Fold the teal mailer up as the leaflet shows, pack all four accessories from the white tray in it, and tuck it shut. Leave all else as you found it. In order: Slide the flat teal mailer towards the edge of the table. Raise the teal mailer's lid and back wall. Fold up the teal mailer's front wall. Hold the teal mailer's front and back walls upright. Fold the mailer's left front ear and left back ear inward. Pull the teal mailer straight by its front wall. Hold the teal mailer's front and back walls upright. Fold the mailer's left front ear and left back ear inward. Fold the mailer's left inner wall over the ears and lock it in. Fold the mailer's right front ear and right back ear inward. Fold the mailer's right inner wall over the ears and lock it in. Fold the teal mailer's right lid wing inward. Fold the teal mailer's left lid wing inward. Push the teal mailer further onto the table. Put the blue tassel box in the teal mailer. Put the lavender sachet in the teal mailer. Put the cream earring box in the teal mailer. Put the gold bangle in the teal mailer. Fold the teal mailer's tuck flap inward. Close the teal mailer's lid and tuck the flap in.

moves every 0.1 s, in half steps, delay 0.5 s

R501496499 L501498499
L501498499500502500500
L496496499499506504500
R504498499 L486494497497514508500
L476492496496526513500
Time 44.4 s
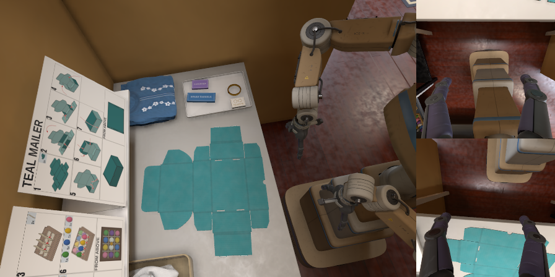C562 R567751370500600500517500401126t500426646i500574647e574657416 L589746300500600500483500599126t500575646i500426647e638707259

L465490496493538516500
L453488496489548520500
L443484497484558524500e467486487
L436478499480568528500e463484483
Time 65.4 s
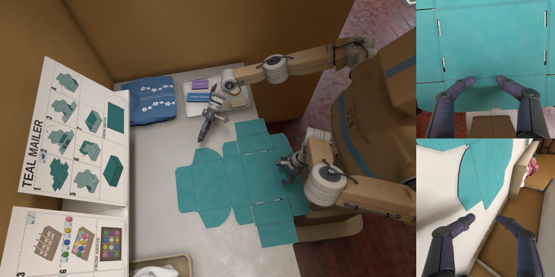C562 R467767386457548424491413451038t500472646i500527647e551707430 L556775342474597497489501599038t500528646i500473647e564680301

hold
hold
hold
B497499501
B486496504
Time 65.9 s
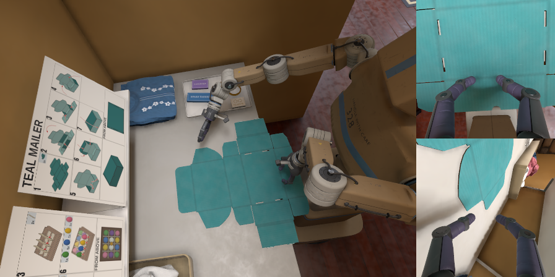C562 R467767386457548424491413451038t500472646i500527647e551707430 L555775342474597497489500599038t500528646i500473647e564680301

B473492509
B468490511
B473492509
B486496504
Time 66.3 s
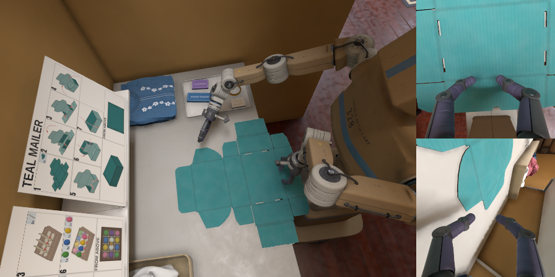C562 R468766386457548424491414451038t500472646i500527647e551707430 L555775342474597497489500599038t500528646i500473647e564680301

hold
hold
L501498499
hold
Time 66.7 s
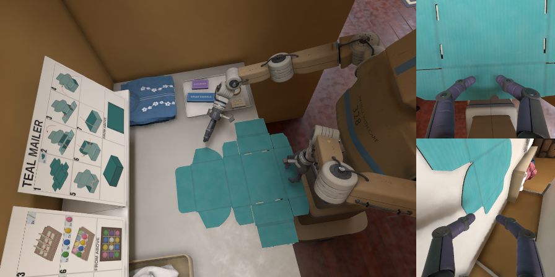C562 R476766386458548423492413450038t500472646i500527647e558707433 L565775344474596496487500599038t500528646i500473647e574680304

hold
hold
hold
R508508494500504500500e504512507 L503518500
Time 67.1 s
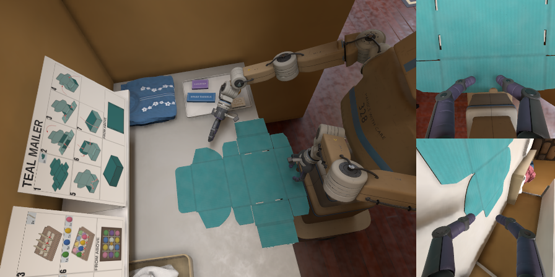C562 R479767386459548423492414450038t500472646i500527647e561707433 L567776345475597496486500599038t500528646i500473647e578680304

R511520492500506500500e510524516 L506536503
R511526492501508501500 L506540503
R510522490501508501500 L503532500
R508514492 L503526497
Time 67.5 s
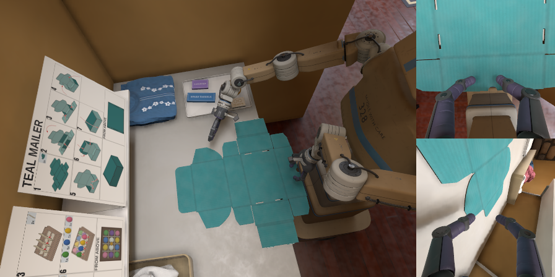C562 R479766386459548423493414450038t500472646i500527647e561707433 L568775345474597496487500599038t500528646i500473647e578680304

R507502496 L501520499
L501512499i500499500
hold
hold
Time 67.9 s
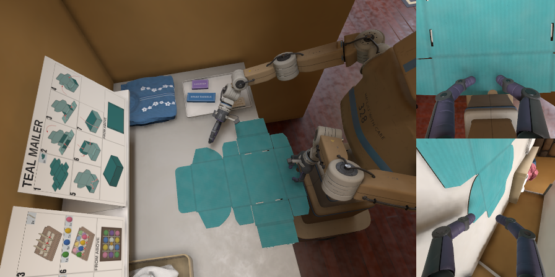C562 R479771385456548424491414450038t500472646i500527647e563711436 L568781346474597496487501599038t500528646i500473647e578685306

hold
hold
Lt500500501
R508492497
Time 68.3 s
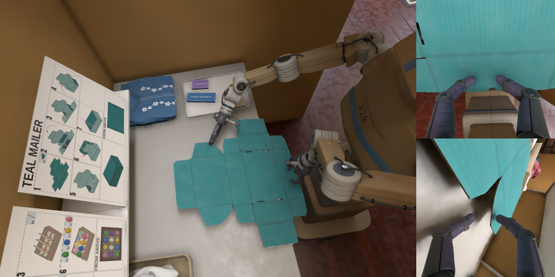C562 R479773384454548425490414450038t500472646i500527647e563713436 L568786346474597496487501599037t500528646i500474646e578688306

hold
hold
hold
R510492479500498500500
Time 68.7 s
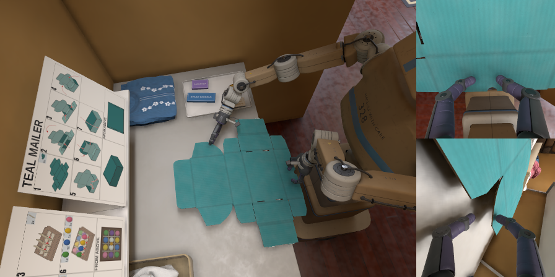C562 R479773384454548425490414450038t500472646i500527647e563713436 L568786346474597496487500599038t500528646i500473646e578688306

R513492456
R514490446500498500500
R514490449500496500500
R514492452
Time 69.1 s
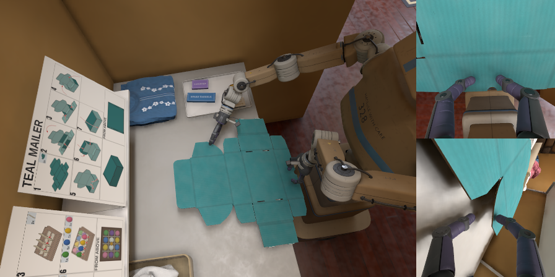C562 R480773384454548425490414450038t500472646i500527647e564713436 L568786346474597496487500599038t500527646i500473646e578688306

R514492452500496503500 L501494499t500500499
R513492470501494504500 L496474496
R511492486504492507500 L487452493
R511492497506492508500 L472450489500500503500
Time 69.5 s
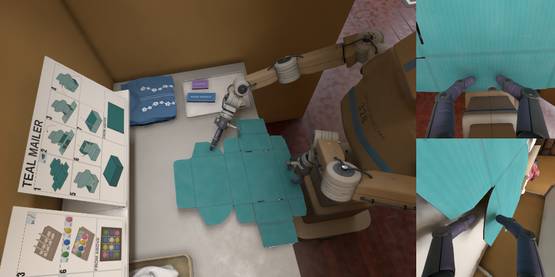C562 R481772376456548424491414450038t500472646i500527647e564714435 L568786346474597496487500599038t500527646i500473646e578688306

R511494500506492508500 L455460489500502508500
R511494500506492508500 L425472484499504518500
R511492497506492508500t500501499 L404480480497508531500
R511492497503492508500 L407496480496510544500
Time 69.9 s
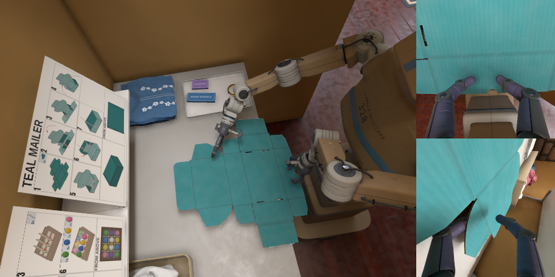C562 R482772368458548423494414450038t500472646i500527647e564714430 L567783345474597496487500599038t500527646i500473646e578687305

R513492499503490508500 L419510484496510552500e500542500
R513494499506490508500 L442526490497508551500e500574494
R511492497506492508500 L460536491497506545500e503582494
L483538494499504530500e507576490
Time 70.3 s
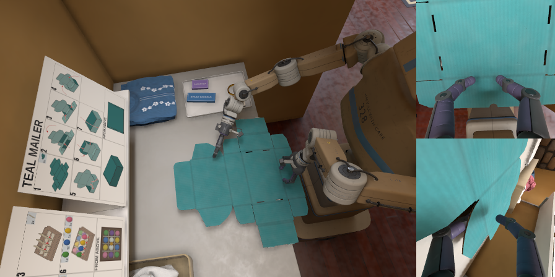C562 R483771368459548423503416446038t500472646i500527647e564714431 L554776343465594496489500599038t500527646i500473646e577680302

R510490499503494506500 L500534497t500500501i500499501e507556484
R521474501510474524500t500502500 L506528497t500501501i500500501
R534458503520450548500 Lt500497500i500506499
R548452509524434564500t500503500 Lt500493499i500512498
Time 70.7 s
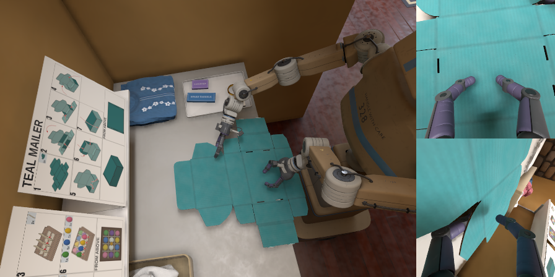C562 R484771368462548421512418444038t500473646i500527647e563713431 L537779340436577497495500600038t500527645i500473646e577687301

R557450511523430568500t500504500 Lt500491498i500516496
R564454513520432568500 Lt500489497i500519495
R568460514517436565500t500505499 Lt500488497i500520495
R571470517511440559500 Lt500492499i500509498
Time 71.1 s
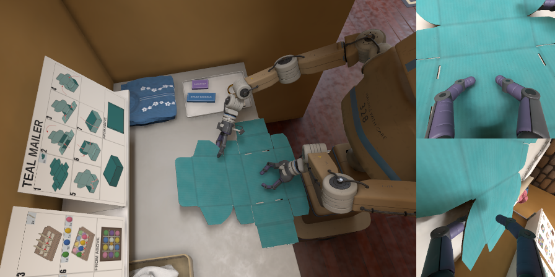C562 R487768368466548419530424442040t500470646i500527647e563712433 L536781340428569497496500600037t500526645i500473646e578698300

R572478516508444554500 Lt500507504i500485505
R574486514507448550500 Lt500508504
R574496509504452547500t500504499 Lt500509504
R571508500501462549500t500504499 Lt500508504i500487504
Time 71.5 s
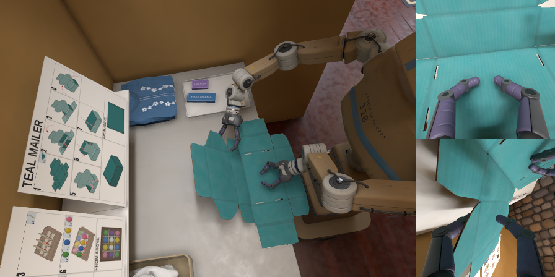C562 R497760370481548415579456458040t500471647i500527647e563707446 L535782341428569498496499600025t500523644i500482643e578698299

R572518493499472555500t500504499e530508552 Lt500508504i500487504
R568528492499478555500 Lt500508504i500485504
R564534493499478555500 Lt500509503i500484503
R551534497500482548500 Lt500510503i500484504
